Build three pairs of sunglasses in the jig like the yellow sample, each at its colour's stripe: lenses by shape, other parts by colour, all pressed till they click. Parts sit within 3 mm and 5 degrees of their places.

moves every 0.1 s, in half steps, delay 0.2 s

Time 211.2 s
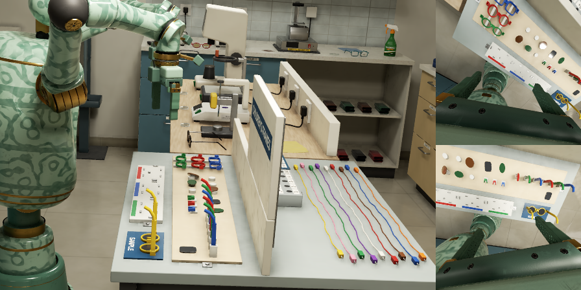C517 R472619714500600501545501411110e418550666 L466619793500600501545501410110e418571847

hold
B499498498
B498494493
R500500498 L500498498 B496487486
B494480479
B491475472
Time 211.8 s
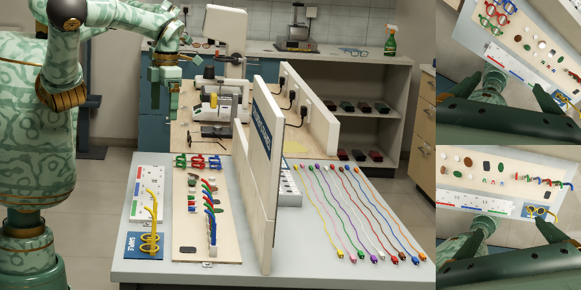C517 R472618711500600501544500410110e418550665 L466619791500600500543500410110e419571845

B489470466
B488465461
B486462458
R499500496 L499500496 B485460456
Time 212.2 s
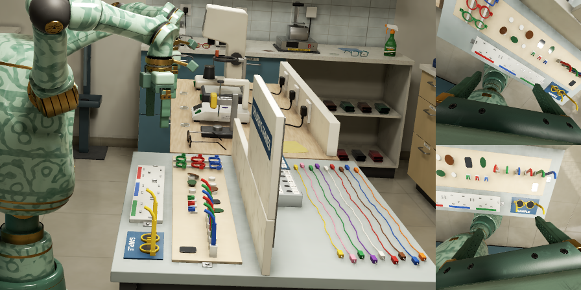C517 R467618687500600501535500406110e408550645 L470619766500600500534500406110e429571825

B485458454
B485459454
B485460455
B487462458
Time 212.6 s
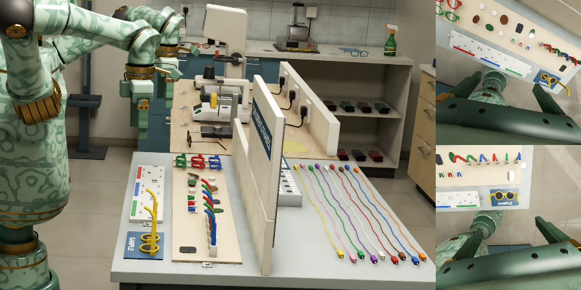C517 R458619656500600501522501403110e394550623 L471619734500600501522501402110e437571798

B488465461
B489469466
B491474472
B494480479
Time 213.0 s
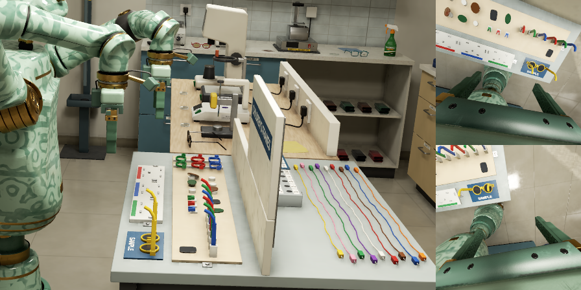C517 R448619633500600501512501401110e382550609 L468619710500600501512501401110e441571779

B496487485
hold
hold
hold
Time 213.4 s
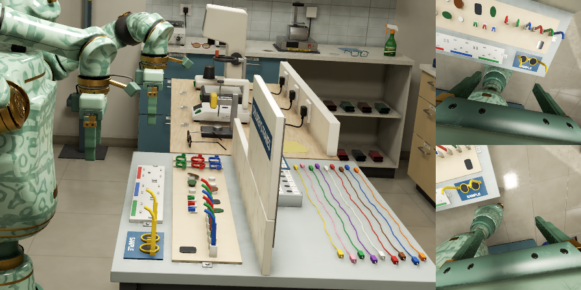C517 R441619621501600501507501400110e373550599 L466619696500600501506501400110e443571765

hold
hold
hold
hold
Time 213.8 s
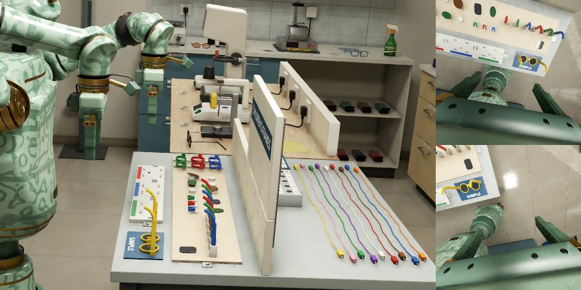C517 R441619622501600501507501400110e373550599 L466619697500600501506501400110e443571765

hold
hold
hold
R500502500 L500502500
R500514500e503510504 L500514500e496500501
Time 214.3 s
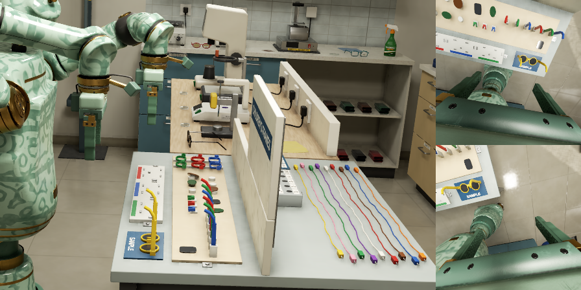C517 R441619622500600501507501400110e373550599 L466619697500600501506501400110e443571765

R500532502e503526508 L500532502e496508501
R502546502e503540508 L502548502e500522502
R502554500e505546503 L502554500500500502500e504532501
R500550500e502546500 L500548500e506532501
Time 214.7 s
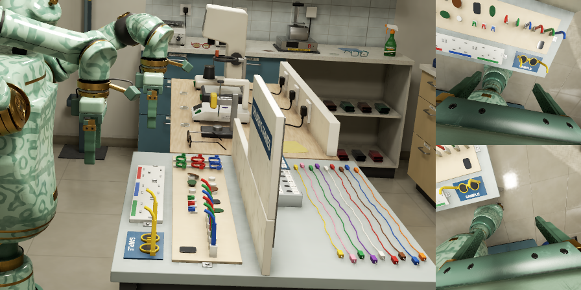C517 R441623622500600501507501400110e373554600 L466624697500600501506501400110e443573765

R498542500e501550496 L498544500e507530503
R496538501e501552492 L498538500e505528503
R496534501e497552492 L498532500e503524504
R496520501e494544499 L496518501500500498500e498518502
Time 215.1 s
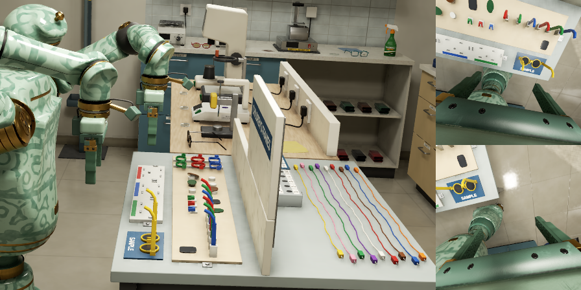C517 R442633622501600501507501400110e373565599 L467634697499600501506501400110e444580766

Le496506501
hold
hold
hold
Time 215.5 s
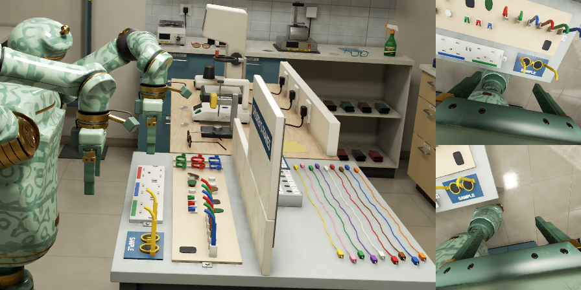C517 R441637622501600501507501400110e372571599 L466637697500600501506501400110e444582766

hold
L503500534500500500460
L507500572500500500460
L512498601500500500460
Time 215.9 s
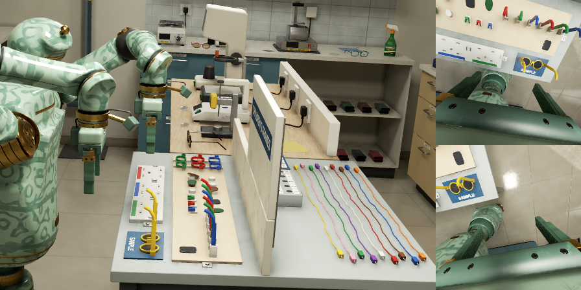C517 R441637621501600501507500400110e372570599 L466637697500600501506501400105e444582768

L514500613500500500474
L513500617
L513500619
L513498621
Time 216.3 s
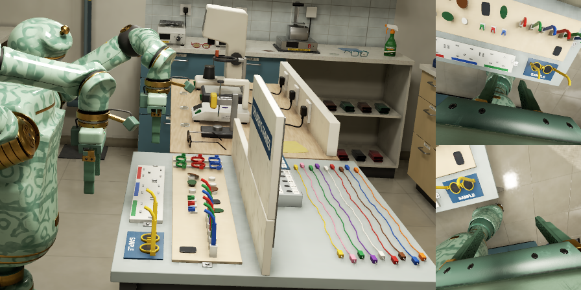C517 R441637622501600501507501400110e372570599 L469637718501600500506500400044e442582789

L513498621
L513500619
L513500619
L513500619
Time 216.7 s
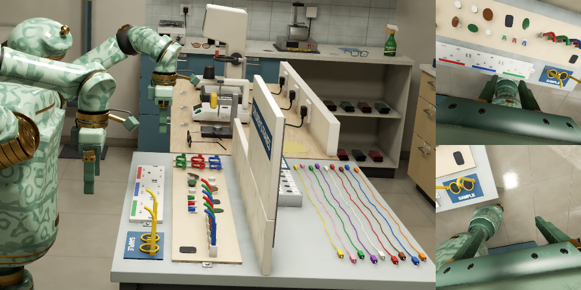C517 R441637622501600501507501400110e372570599 L471637743501600500506500400044e436586809

L513500621
L515500621
L515498621
L515498621
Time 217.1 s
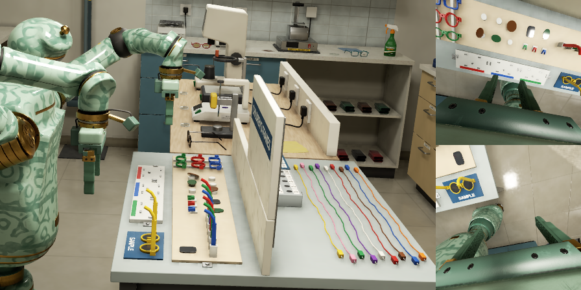C517 R441637622501600501507501400110e372570599 L474637768500600500506500400044e427592824

L513498619
L513498619500500500500
L515500621
L515500621
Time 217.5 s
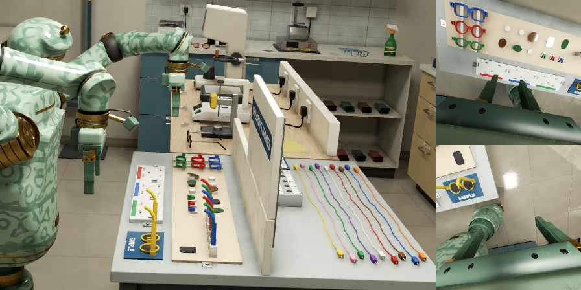C517 R441637622501600501507501400110e372570599 L477637792500600500506500400044e418598834

L515502619
L513510617
L512524612
L510558586
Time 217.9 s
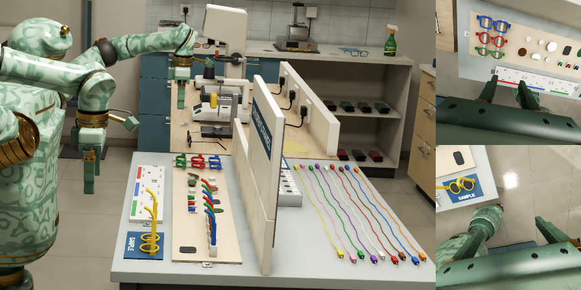C517 R441637622501600501507501400110e372570599 L480638817500600499506499400044e413603839

L508592553
L504612526
L502616510
L500616502
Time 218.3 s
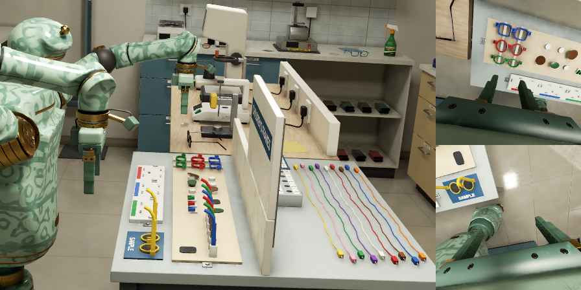C517 R441637622501600500507500400110e372570599 L481649831499600499506500400044e412610842

L500610500
L500592500500498498500
L500568500
L500536498
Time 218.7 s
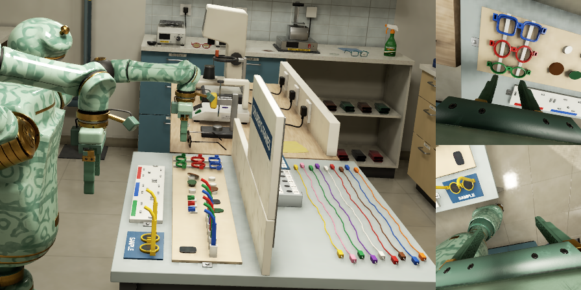C517 R441637622501600500507500400110e372570599 L481675832499600500506500400044e410621844

L500512498
hold
hold
hold
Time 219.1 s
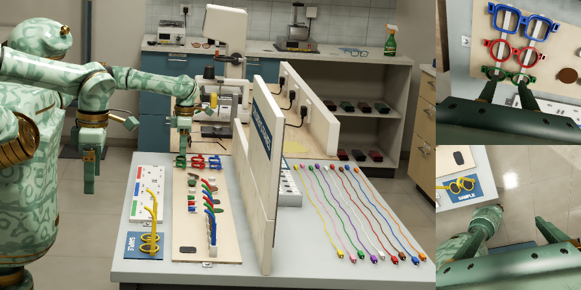C517 R441637622501600500507500400110e372570599 L481682832500600500506500400044e410622844

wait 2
L496516499502502500500
L493532497502502502500
L493534497
L498524498
L500514500
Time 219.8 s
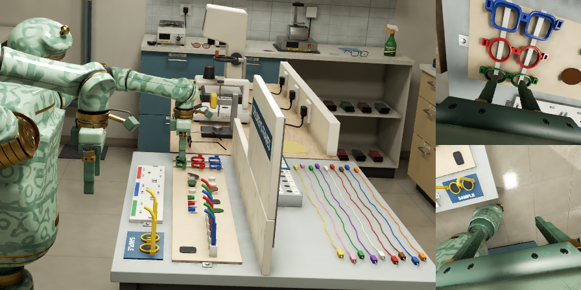C517 R441637622501600500507500400110e372570599 L481686832499600501506501400044e410624844

L500508500
hold
hold
L500498500500500500480
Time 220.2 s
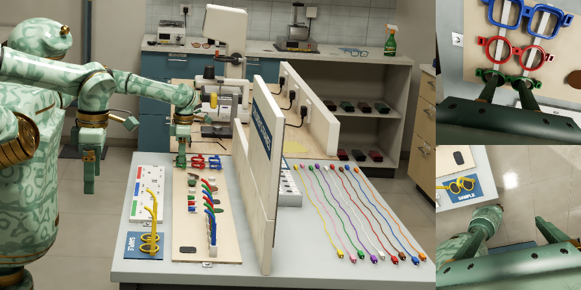C517 R441637622501600500507500400110e372570599 L481689832499600501506501400044e410625844

hold
hold
hold
L498500500500500500492
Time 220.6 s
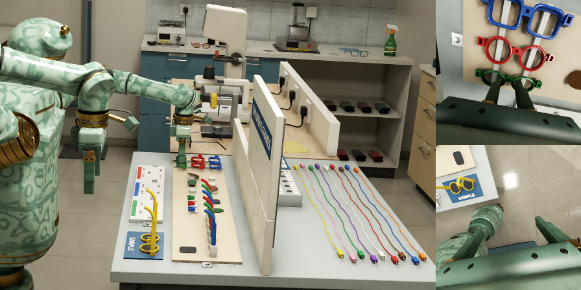C517 R441637622501600500507500400110e372570599 L481689832499600501506501400029e411625844

hold
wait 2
L500490500
L499480494
L495472470
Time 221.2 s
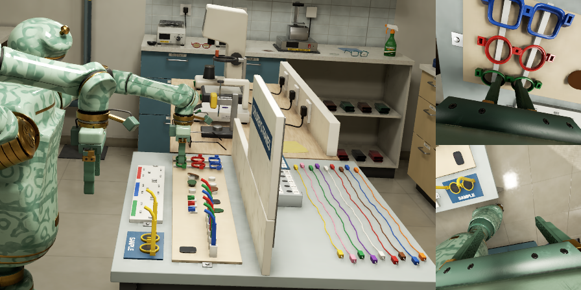C517 R441637622501600500507500400110e372570599 L481689832499600501505501400029e410625844

L489472443
L485480415
L481492396
L482498387
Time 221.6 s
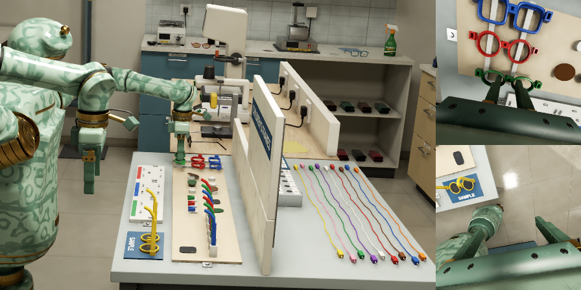C517 R441637622500600500507500400110e372570599 L479683821500600501506501400029e411623844

L482498385
L480498384
L480500386
L482500385
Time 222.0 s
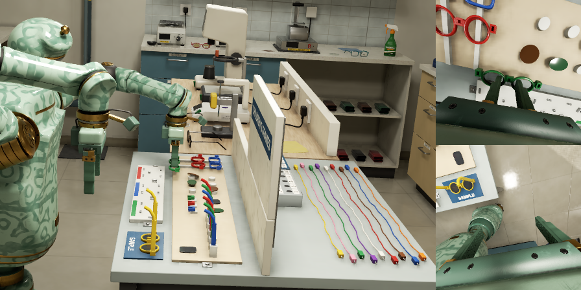C517 R441637622500600500507500400110e372570599 L475683798500600502506502400029e418621840

L482500385
L480500386
L480500386
L482498385
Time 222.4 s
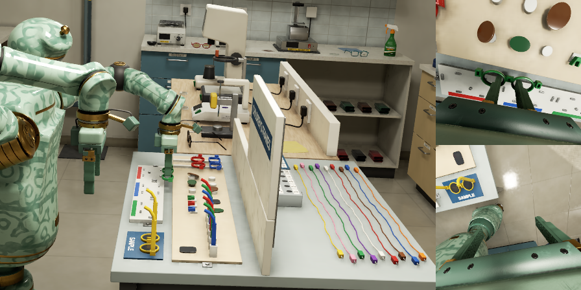C517 R441637622500600500507500400110e372570599 L472683777500600501506501400029e427619834

L482498385
L482500385
L482500385
L482500387
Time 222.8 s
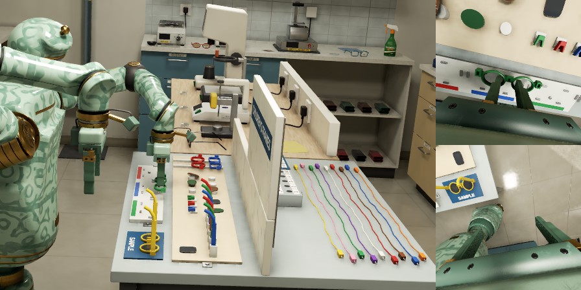C517 R441637622500600500507500400110e372570599 L469683753500600501506501400029e440616821

L481502392
L486510411
L490518435
L495514466
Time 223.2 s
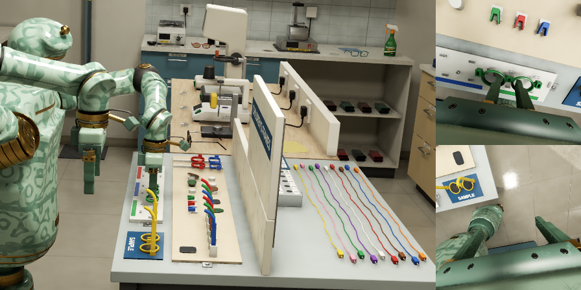C517 R441637621500600500507500400110e372570599 L465684729500600501505502400029e453614798

L498506488
hold
hold
hold
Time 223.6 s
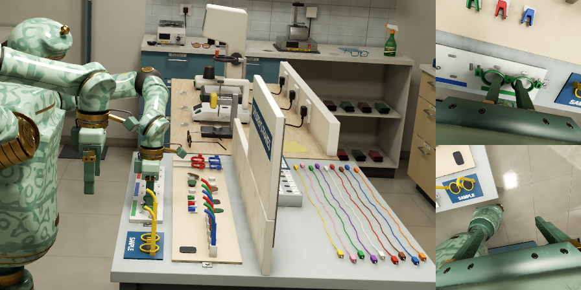C517 R441637622500600500507500400110e372570599 L464686725500600501506501400029e454615794

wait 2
L500502500
L498506498
L498510498
L498512500
L500514500
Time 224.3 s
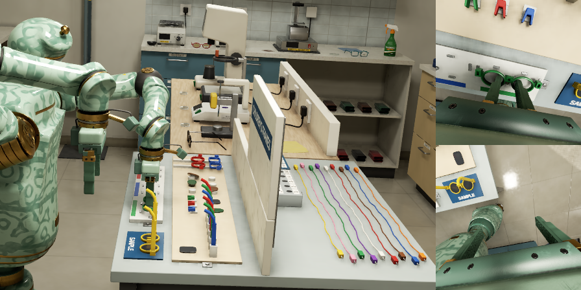C517 R441637622501600500507500400110e372570599 L464687724500600501505501400029e454615794

L500514500
L500510500
hold
hold
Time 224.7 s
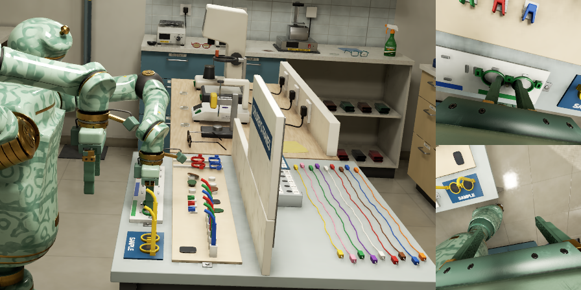C517 R441637622501600500507500400110e372570599 L464690724500600501506501400029e455617794

hold
L498502500498500500510
L498502500498500500509
hold
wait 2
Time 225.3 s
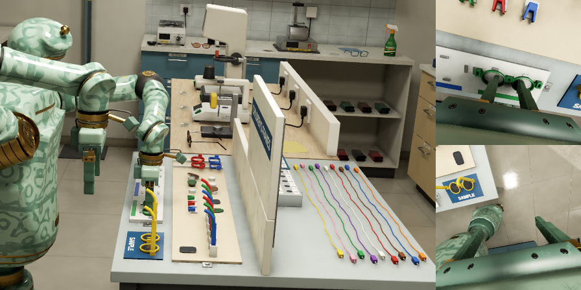C517 R441637622500600500507500400110e372570599 L464690724500600500506500400038e455618794

hold
L500486500
L501470504500500500503
L505452521
L511446543
L521458572
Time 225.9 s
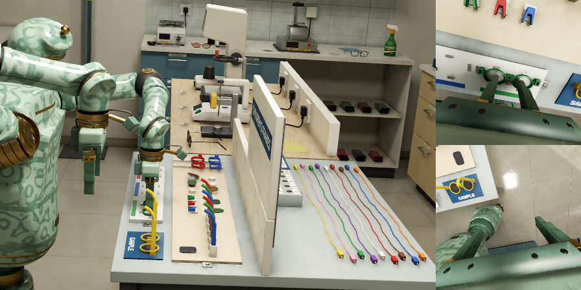C517 R441637622500600500507500400110e372570599 L464686725500600500505500400041e454616794

L527480595
L529494605
L529498607502500500500
L531500606
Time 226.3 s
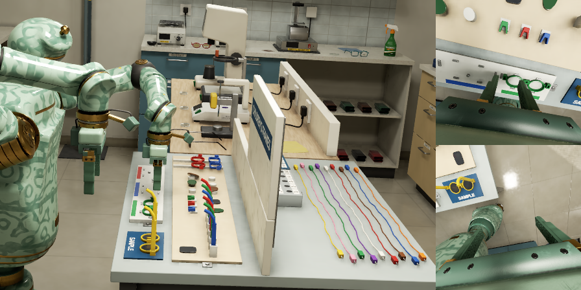C517 R441637622500600501507501400110e372570599 L469679741500600499506499400041e448612807

L531500606
L531500604
L531500606
L531500606
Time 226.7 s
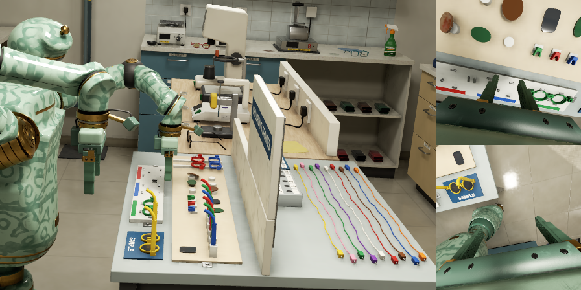C517 R441637622501600501507501400110e372570599 L476679765500600500506500400041e436615825

L529498605
L531498604500498498500
L531498604
L531500604
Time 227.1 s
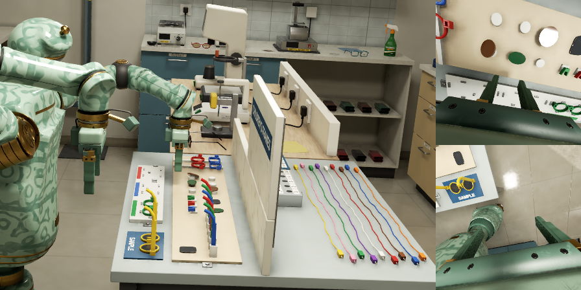C517 R441637622501600501507501400110e372570599 L482679787500600499506499400041e427618834

L531500604
L531500604
L531498604
L531500604502500498500
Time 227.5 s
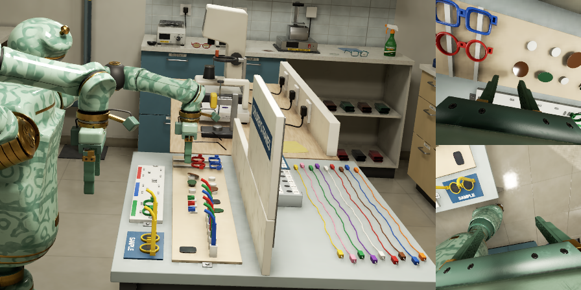C517 R441637622501600501507500400110e372570599 L487679806500600499506499400041e423620837

L530504601
L523512579
L517518554
L510512527
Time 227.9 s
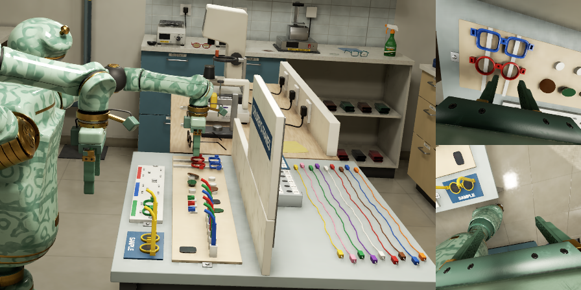C517 R441637622501600500507500400110e372570599 L494680829500600499506499400041e422623838

L506504509
hold
hold
hold
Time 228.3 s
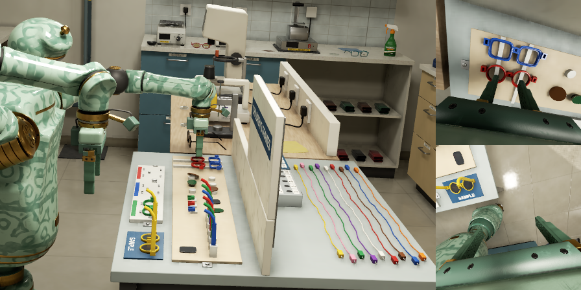C517 R441637622501600500507500400110e372570599 L495682833500600500506500400041e423624838

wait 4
L498512498502500502500
L498526498
L498530498
L500524500
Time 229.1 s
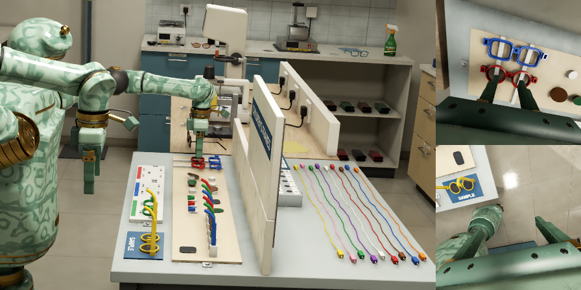C517 R441637622501600500507500400110e372570599 L495685833499600501506501400041e423625837

L500514500
L500508498
hold
hold
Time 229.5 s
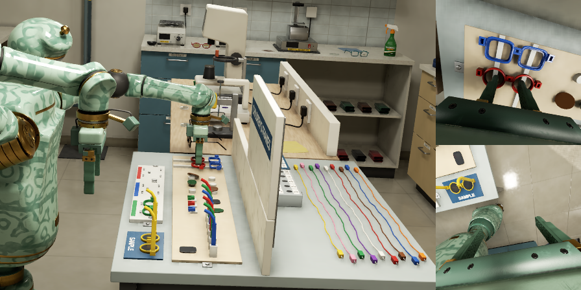C517 R441637622501600500507500400110e372570599 L495689833499600501506501400041e423626837

L498500500500502502480
hold
L500500500500500500500
hold
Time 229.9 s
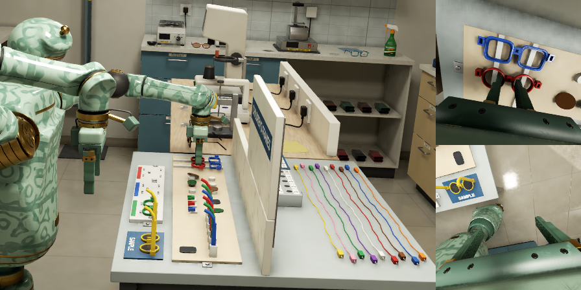C517 R441637622501600500507500400110e372570599 L495689833499600501505501400026e424626837

L500500500500500500492
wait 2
L498490500
L495480497
L479472481
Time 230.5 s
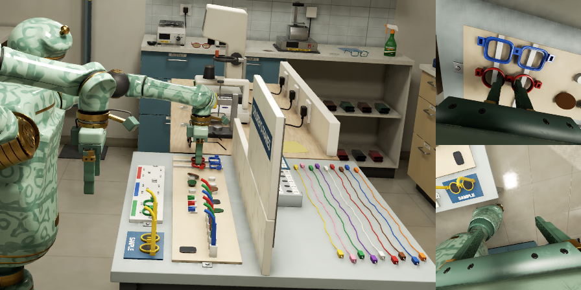C517 R441637622501600500507500400110e372570599 L495689833499600501505501400026e424626837

L456472464
L435480446
L421492434498500500500
L413500427
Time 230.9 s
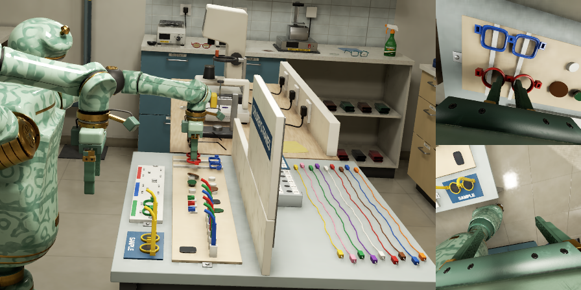C517 R441637622500600500507500400110e372570599 L489683828500600501506501400026e420624840

L411500427
L411502427
L416504430
L432512444
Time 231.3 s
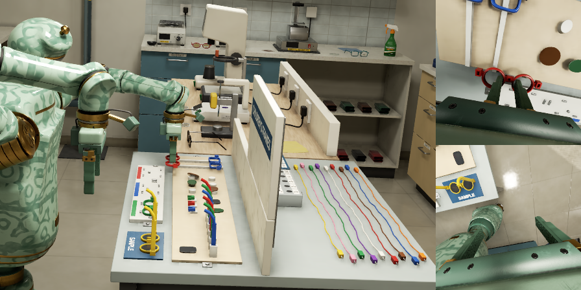C517 R441637622500600500507500400110e372570599 L472683813500600501506501400026e409624845

L453518459498498502500
L474514478
L491506491498500500500
hold
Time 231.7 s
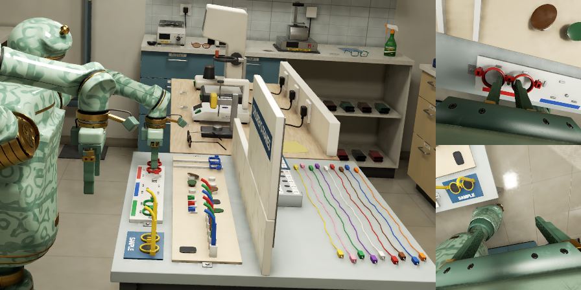C517 R441637622500600500507500400110e372570599 L460686802500600500506500400026e404625847

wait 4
L498502500
L498506500
L498508500502502500500
L498510500
